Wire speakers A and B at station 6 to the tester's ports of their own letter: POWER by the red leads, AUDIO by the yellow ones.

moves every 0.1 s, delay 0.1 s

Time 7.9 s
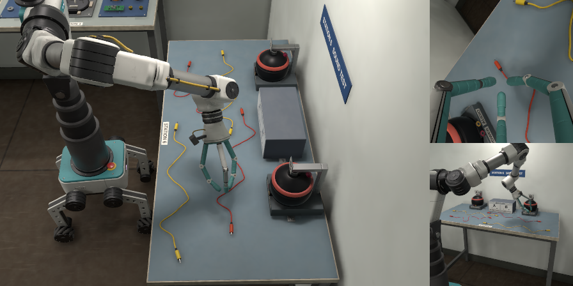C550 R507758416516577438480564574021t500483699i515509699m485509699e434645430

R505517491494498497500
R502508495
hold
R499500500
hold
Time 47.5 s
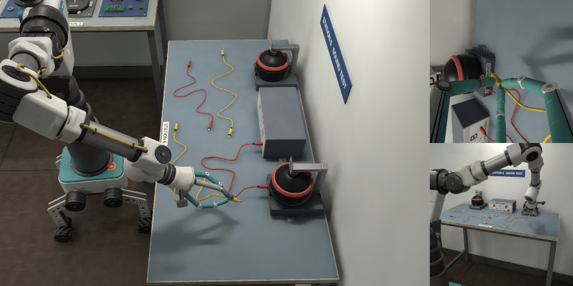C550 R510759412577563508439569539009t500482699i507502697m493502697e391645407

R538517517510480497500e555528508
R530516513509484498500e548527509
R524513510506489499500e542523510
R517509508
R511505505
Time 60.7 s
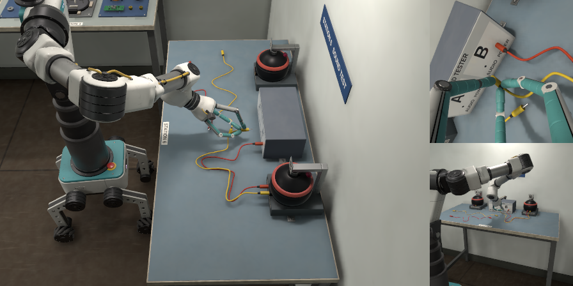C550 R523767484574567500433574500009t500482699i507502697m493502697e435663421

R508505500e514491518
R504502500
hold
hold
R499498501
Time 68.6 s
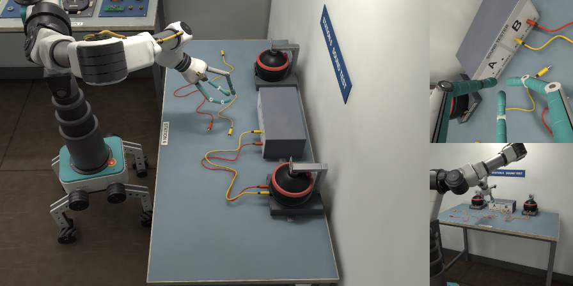C550 R514745510570571507429570493017t500485699i513508700m487508699e436645433

B495513572
B495513573
B494513572
B494512568
B495511561
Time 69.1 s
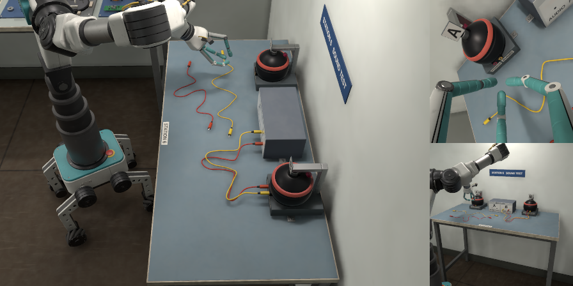C550 R512745561566571525434570474017t500485699i513508700m487508699e458645465

B496510552
B497508541
B498505528
B499502514
R499499499
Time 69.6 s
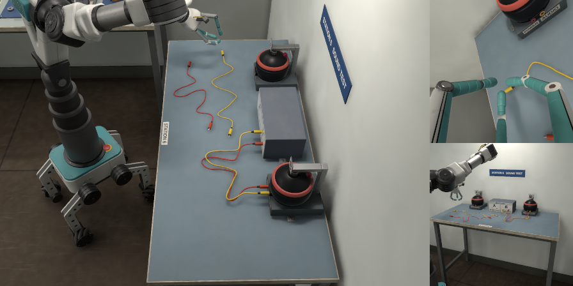C550 R504745589561571535439570464017t500485699i513508700m487508699e467645488

hold
hold
hold
hold
R499501501500496500500t500498500i502501500m499501500
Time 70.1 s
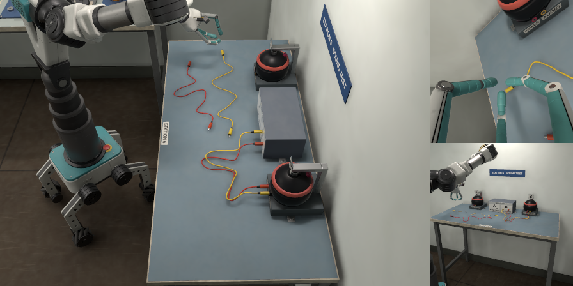C550 R505745589561571536439571464017t500485699i513508700m487508699e468645488

R500504501500492500500
R502509500500486500500t500499500
R503514500500482500500m499500500
R503518500500479500500
R502520500500477500500e495510480
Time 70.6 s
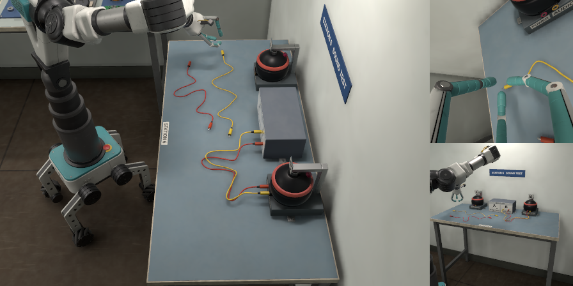C550 R505750590553571546447570453020t500484699i515509700m486508699e466649481

R502521500501477500500e496503489
R502521499501477500500e497492501
R502521499501477500500e499482517
R503521499500477499500e502473534
R504520499500477499500
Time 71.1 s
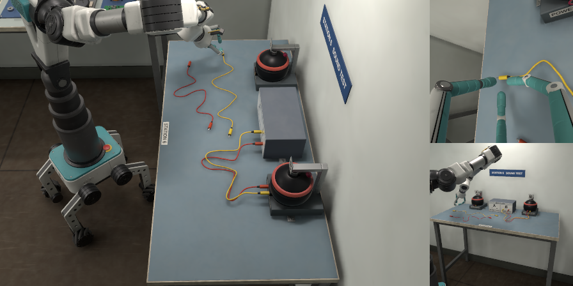C550 R505759591536571560463570439020t500484699i515509700m486508699e465648481

R503519499500478499500
R502516500500478500500
R501514500500479500500
R500510500500483500500
R499507499500488501500
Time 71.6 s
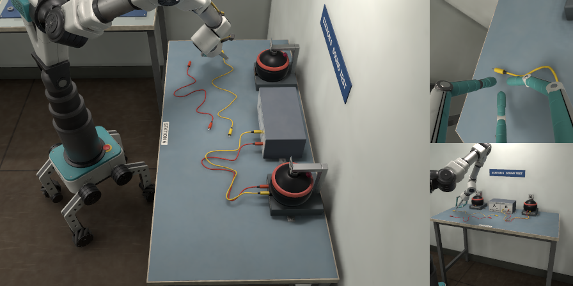C550 R506766591516571569484571431020t500484699i515509700m486508699e468638501

R498503499500493501500
hold
hold
hold
hold
R502500507500500499500
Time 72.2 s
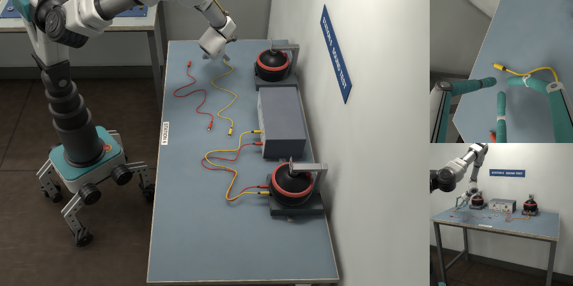C550 R505768591510571570490570430020t500484699i515509700m486508699e469638507

R506503514
R511510523
R513516527e515525517
R511520525e516530510
R507520518e514529505
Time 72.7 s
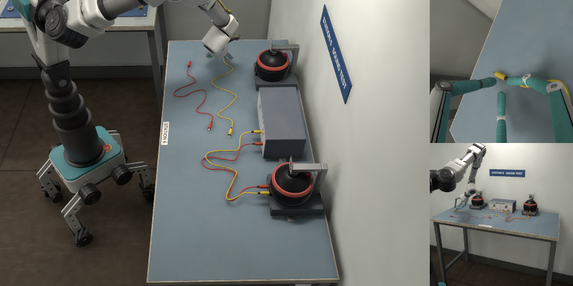C550 R509772598510571570490570430020t500484699i515509700m486508699e471641512

R504517510e511524503
R501512505e507516501
Re505512500
R498503501
hold
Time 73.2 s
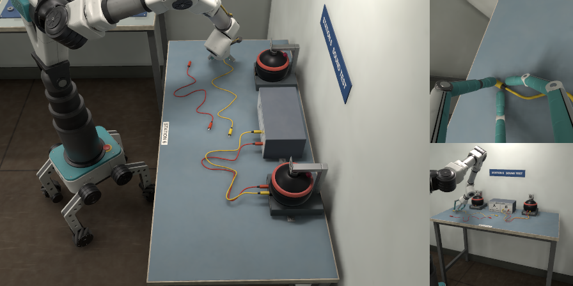C550 R511777601510571570490571430018t500484699i514506699m486506699e475649513

Rm500503501
Ri501504501m500504501
Ri501505502m499505502
Rt500499500i482493494m518493494
hold
Ri486494495m514494495
Ri488499497m511498497
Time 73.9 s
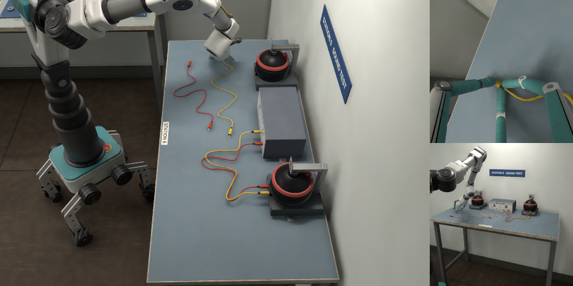C550 R511778602510571570490570430008t500483699i507502697m493502697e475650513

Rm511500497
hold
Rm512499496
hold
hold
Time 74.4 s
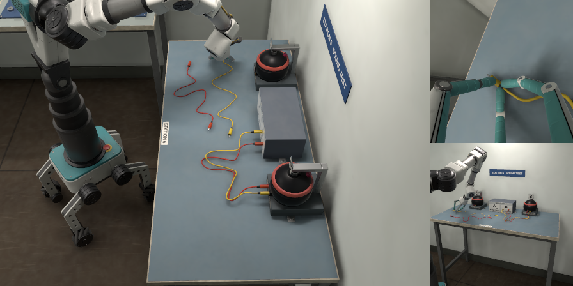C550 R511778602510571570490571430008t500483699i507502697m493502697e475649513

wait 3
R499499500
hold
hold
R499494500
R499488500
R499480500
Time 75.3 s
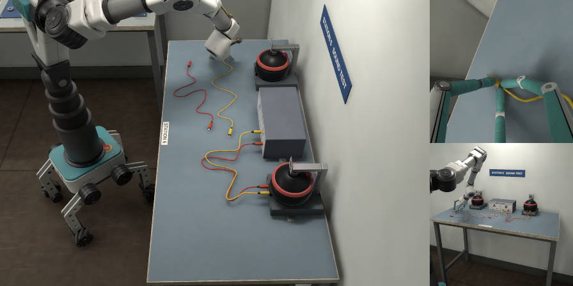C550 R511778602510571570490570430008t500483699i507502697m493502697e475649513

R498475500
R498480500
hold
hold
hold
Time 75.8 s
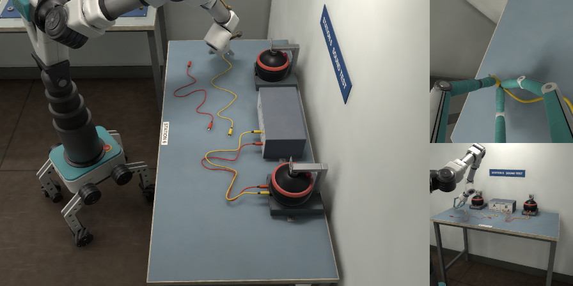C550 R511771602510571570490571430008t500483699i507502698m493502697e472643514

hold
R498495499501504500500
R498492497501509500500
R498486493501515500500
R499481489501519499500
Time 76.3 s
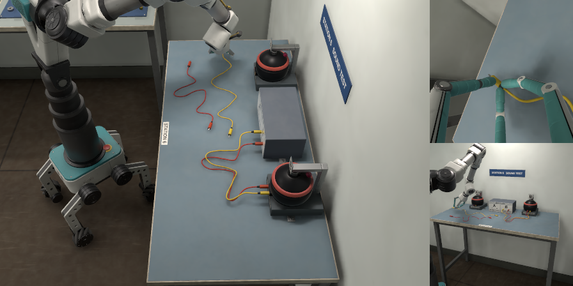C550 R511770601513571570487571431008t500483699i507502698m493502697e472642512

R499479485501522499500
R498480481500523500500
R498482478500523500500
R498485477500523500500
R499488476501523500500
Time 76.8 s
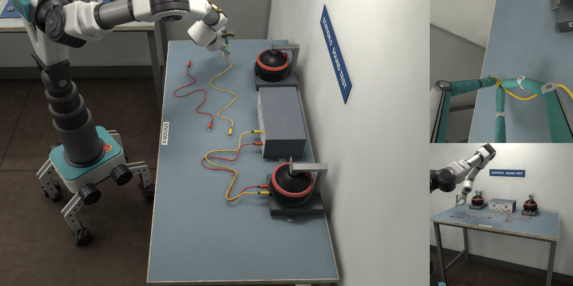C550 R513763594534570563468572438008t500483699i507502698m493502697e469646490

R500491474501523500500e492539456
R501493474500523499500
R502495474500524499500
R503497475500524499500
R504499475501524499500
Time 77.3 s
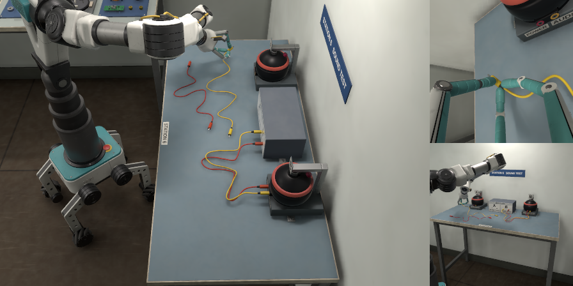C550 R514759583552569549449572453008t500483699i507502698m493502697e466661472

R505501475500524499500
R506503476500524499500
R507506477500524499500
R508507479500523498500
R510509480500523498500
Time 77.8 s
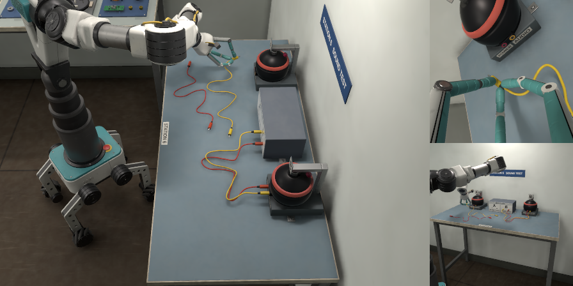C550 R519761570568568527436573475008t500483699i507502698m493502697e468665475

R512510483500523499500
R513511486500523499500
R512511490500522499500e515494539
R510509493500518499500e512492537
R507507496500512499500e508491529
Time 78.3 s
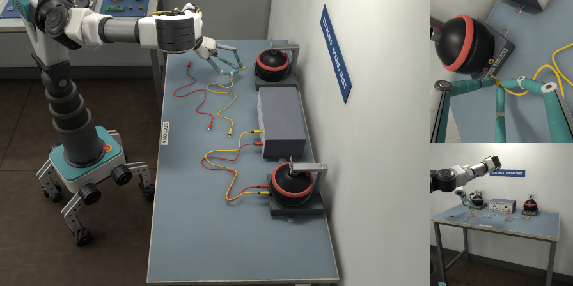C550 R524765562574567506433574495008t500483699i507502698m493502697e473664485

R505505497500507500500e504493519
R504502497e501493511
hold
hold
R499499500
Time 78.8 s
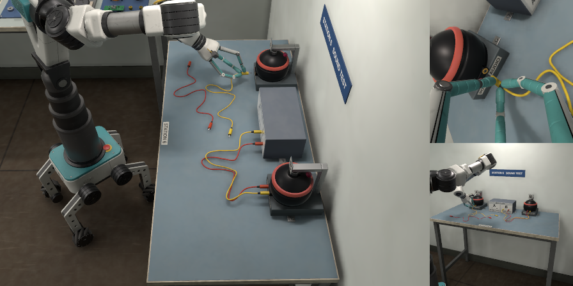C550 R527768560574567498433574503008t500483699i507502698m493502697e475660494

hold
hold
R503500500
R507501500
R508501500
R506500500
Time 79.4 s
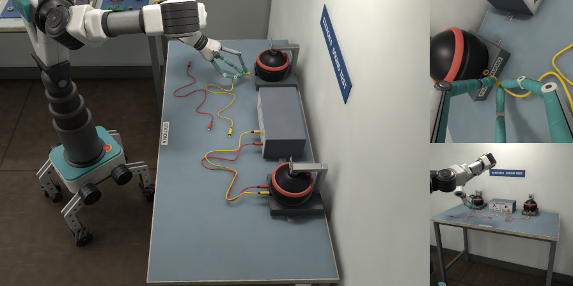C550 R529768560574567498433574503008t500483699i507502698m493502697e475660494

R504499500
R504498500
R504498500
R503498501
R502498501
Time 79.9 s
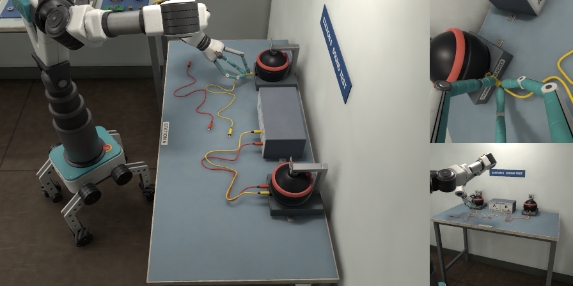C550 R531769560574567498433574503009t500483699i507503698m493502697e475660494

hold
R501498500
hold
hold
R503498501
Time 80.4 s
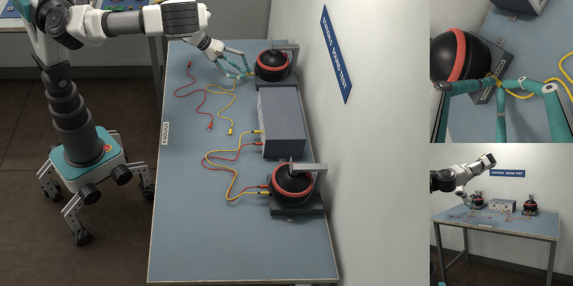C550 R531768560574568498433574503009t500483699i507504698m493503697e475660494

R506497502
R509496502
R510495501
R511494500
R512495499
